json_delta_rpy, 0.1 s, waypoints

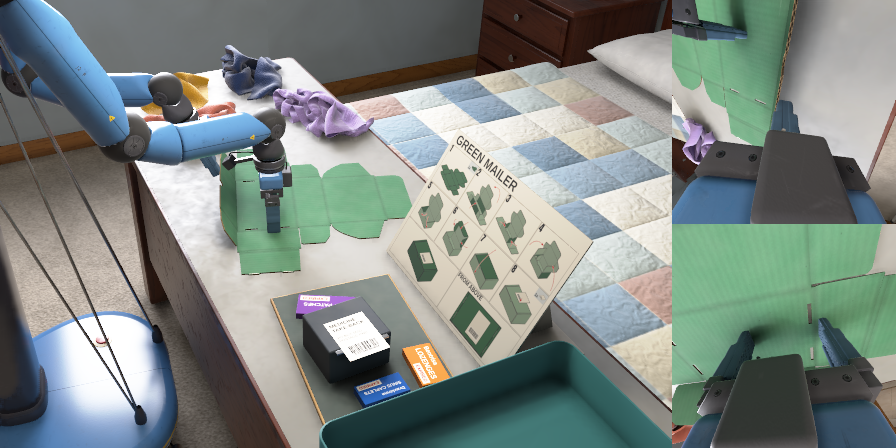R 510 -65 15, 1 0 -100, -18 -98 0, 94. L 410 80 67, 40 -7 -92, -90 16 -40, 0. Base. Camera 190 -1535 1022, 25 78 -57, 95 -30 1

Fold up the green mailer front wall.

{"right": {"position": {"x": -3.4, "y": -0.5, "z": -11.9}, "rotation": {"roll": 0.2, "pitch": 0.1, "yaw": 0.8}}, "left": {"position": {"x": 57.7, "y": -9.8, "z": -10.0}, "rotation": {"roll": -0.3, "pitch": -0.4, "yaw": 0.2}}, "base": {"forward": -0.1, "left": -0.6, "turn_left": 0.0}}
